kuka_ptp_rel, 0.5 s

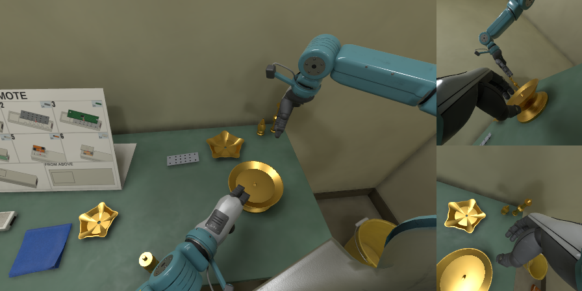R joints 59 75 -54 109 74 -85 80, 436 -386 154, -25 41 -87, 61 -64 -48, 45, tips 15 17 125, 21 77 125, 4 77 125. L joints 22 10 -73 108 -18 -28 35, 318 -189 84, 34 -58 -74, -37 64 -67, 27, tips 16 -24 124, 21 -67 125, 5 -65 124. Torso joints 299. Base. Head -28 49. Camera 140 -36 572, 58 -31 -75, -46 -89 0

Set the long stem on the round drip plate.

R: PTP_REL {A1 -0.46, A2 3.53, A3 2.40, A4 -2.74, A5 1.56, A6 11.10, A7 -22.36}
R: GRIP(45.9)
L: PTP_REL {A1 1.51, A2 6.00, A3 0.51, A4 7.58, A5 3.65, A6 -2.32, A7 -0.44}
L: GRIP(29.9)
L: SET_thumb({thumb_x -1.0, thumb_y -1.0, thumb_z 0.2})
